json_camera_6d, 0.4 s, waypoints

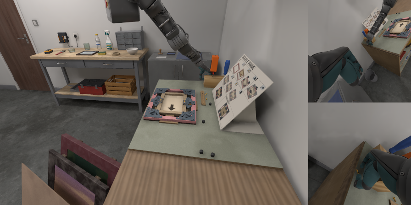R 410 -171 1278, 1 92 40, 97 9 -24, 13, tips 18 27 106, 17 67 108, 6 43 74, -10 40 66. L 58 -703 1440, 5 86 52, -80 -27 53, 0, tips 21 -44 80, 17 -48 125, 6 -44 75, -10 -40 66. Base. Camera 1392, -5 -85 -52
{"right": {"position": [0.410, -0.171, 1.278], "rotation": [0.253, -0.386, 0.887, 0.967, 0.090, -0.237], "gripper": 0.013, "thumb": [0.018, 0.027, 0.106], "index": [0.017, 0.067, 0.108], "middle": [0.006, 0.043, 0.074], "ring": [-0.010, 0.040, 0.066]}, "left": {"position": [0.058, -0.703, 1.440], "rotation": [-0.594, 0.439, -0.674, -0.803, -0.273, 0.530], "gripper": 0.000, "thumb": [0.021, -0.044, 0.080], "index": [0.017, -0.048, 0.125], "middle": [0.006, -0.044, 0.075], "ring": [-0.010, -0.040, 0.066]}, "base": [0.000, 0.000, 0.000]}

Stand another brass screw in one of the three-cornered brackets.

{"right": {"position": [0.410, -0.161, 1.284], "rotation": [0.252, -0.386, 0.887, 0.968, 0.090, -0.236], "gripper": 0.013, "thumb": [0.018, 0.027, 0.107], "index": [0.017, 0.067, 0.108], "middle": [0.006, 0.043, 0.074], "ring": [-0.010, 0.040, 0.066]}, "left": {"position": [0.058, -0.703, 1.440], "rotation": [-0.594, 0.439, -0.674, -0.803, -0.273, 0.530], "gripper": 0.000, "thumb": [0.021, -0.045, 0.080], "index": [0.017, -0.047, 0.124], "middle": [0.006, -0.044, 0.075], "ring": [-0.010, -0.040, 0.067]}, "base": [0.000, 0.000, 0.000]}
